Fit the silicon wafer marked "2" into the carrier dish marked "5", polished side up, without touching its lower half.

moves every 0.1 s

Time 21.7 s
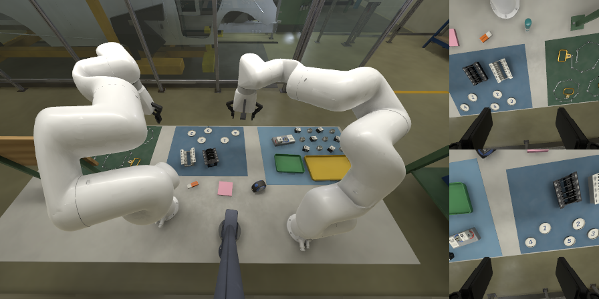C554 R524633397500600500401500514089e580562306 L417616376500600500401500514089e457566278

R500500500500500500460
R495505496500504500460
R488512490500510500460
R476523481500518500500
R467532474500526500460
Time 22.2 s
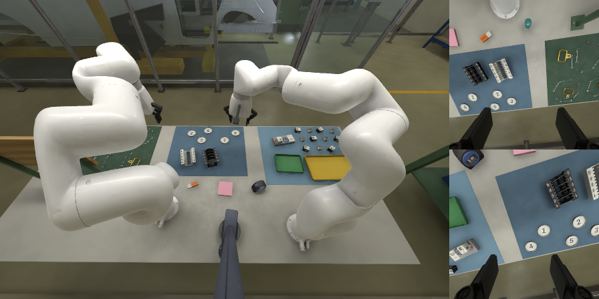C554 R517639392500600500405500531072e579562306 L417616376500600500401500514089e457566278

R461538469500531500460
R459540467500532500460
R458539467501533500460
R459540467501533500462
R460540468501533500500
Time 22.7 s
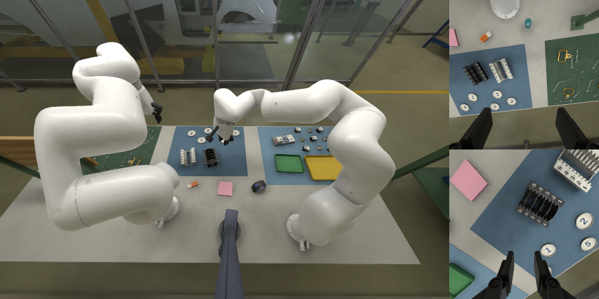C554 R498658376500600500436500577026e573564307 L417616376500600500401500514089e457566278

R459540468500533501500
R463535471500529501500
R471528477500523500500
R480519484501516500500
R487512490501510500500
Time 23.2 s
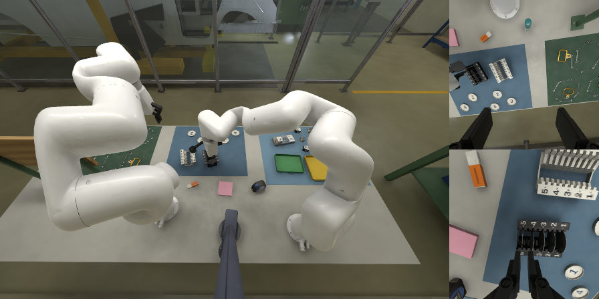C554 R483672364501600500471500596011e563568310 L417616376500600500401500514089e457566278

R494505496501506501500
R497504498
hold
R499500499
hold
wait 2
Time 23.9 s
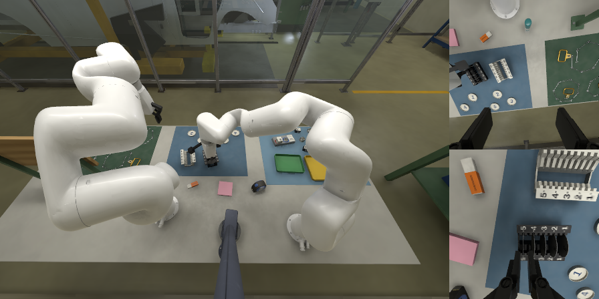C554 R482674364500600500475500597011e562569310 L417616376500600500401500514089e457566278

R501505499
R503510499500501500500
R503514498
R501513500
R499510500
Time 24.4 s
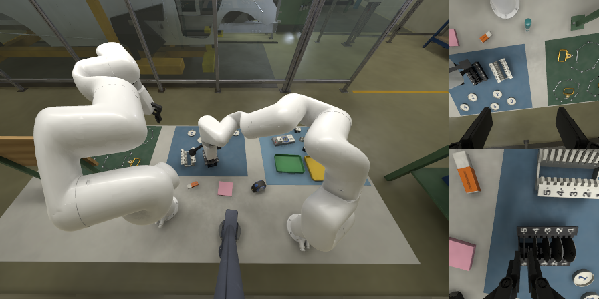C554 R482678363500600500476500597011e562570311 L417616376500600500401500514089e457566278

R500508500
hold
hold
R500500499500500500489
hold
R500500500
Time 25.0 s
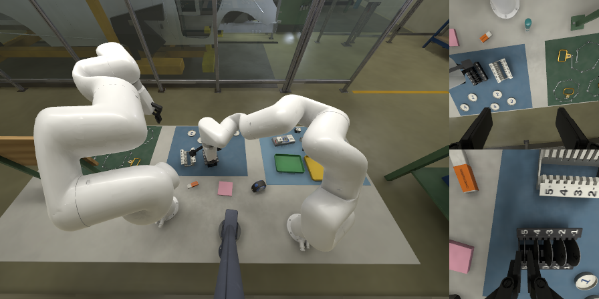C554 R482680363500600500476500597006e561570311 L417616376500600500401500514089e457566278

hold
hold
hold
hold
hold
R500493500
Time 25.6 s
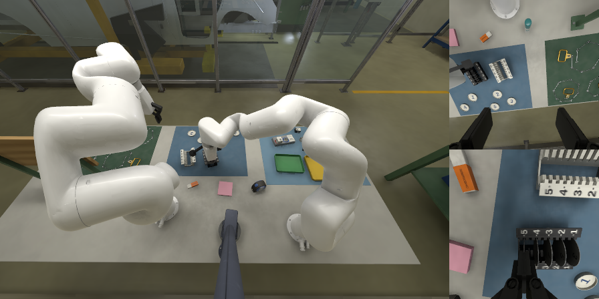C554 R482680363500600500476500597000e561570311 L417616376500600500401500514089e457566278

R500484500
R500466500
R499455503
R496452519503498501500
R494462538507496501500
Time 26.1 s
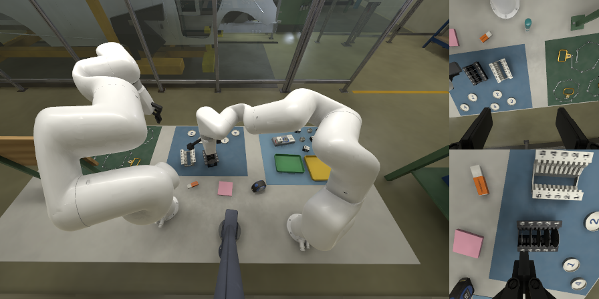C554 R481664365499600502475498597000e565567307 L417616376500600500401500514089e457566278

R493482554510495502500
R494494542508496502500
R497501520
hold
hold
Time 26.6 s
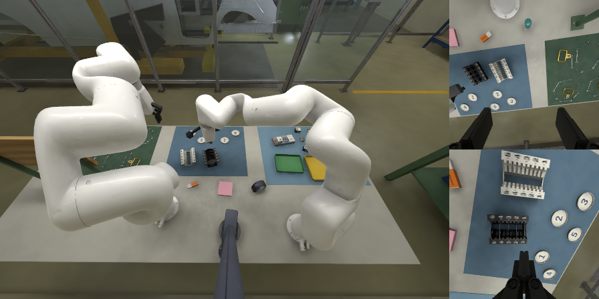C554 R479659380496599511470488595000e563569311 L417616376500600500401500514089e457566278

hold
R501505488498501500511
R503512475496502499500
R505524463494503498500
R507531463493504498500
